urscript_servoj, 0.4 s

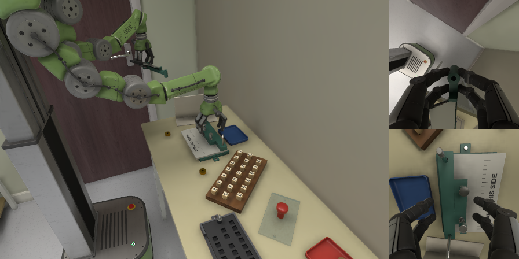R joints -14 28 21 45 142 115 -30, 602 -69 872, 0 0 -100, -99 -10 0, 76, tips 19 -46 146, 18 46 147, -18 46 147, -18 -46 147. L joints 45 -18 85 44 122 146 -69, 377 490 1009, 0 0 -100, 83 56 0, 11, tips 19 13 145, 18 -14 145, -18 -14 145, -18 13 146. Torso joints 788. Base. Camera 327 -963 1514, 18 81 -57, 97 -24 -4
servoj([-0.2413, 0.4842, 0.3603, 0.7924, 2.4776, 2.0024, -0.5258]) # right
rq_move(102) # right
set_thumb([0.019, -0.046, 0.146]) # right
set_index([0.018, 0.046, 0.147]) # right
set_middle([-0.018, 0.046, 0.147]) # right
set_ring([-0.018, -0.046, 0.147]) # right
servoj([0.7792, -0.3103, 1.4843, 0.7756, 2.1219, 2.5438, -1.2069]) # left
rq_move(232) # left
set_thumb([0.019, 0.013, 0.145]) # left
set_index([0.018, -0.014, 0.145]) # left
set_middle([-0.018, -0.014, 0.145]) # left
set_ring([-0.018, 0.013, 0.146]) # left
set_torso([0.788])
set_base([0.000, 0.000, 0.0000])

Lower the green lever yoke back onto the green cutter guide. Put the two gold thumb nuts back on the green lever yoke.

servoj([-0.2084, 0.3940, 0.4952, 0.8720, 2.3679, 2.1936, -0.5358]) # right
rq_move(158) # right
set_thumb([0.019, -0.031, 0.147]) # right
set_index([0.018, 0.031, 0.147]) # right
set_middle([-0.018, 0.031, 0.147]) # right
set_ring([-0.018, -0.031, 0.147]) # right
servoj([0.7405, -0.3378, 1.5039, 0.7858, 2.1152, 2.5659, -1.1994]) # left
rq_move(255) # left
set_thumb([0.018, -0.016, 0.128]) # left
set_index([0.019, 0.028, 0.118]) # left
set_middle([-0.017, 0.031, 0.109]) # left
set_ring([-0.017, -0.033, 0.110]) # left
set_base([0.000, 0.000, 0.0001])
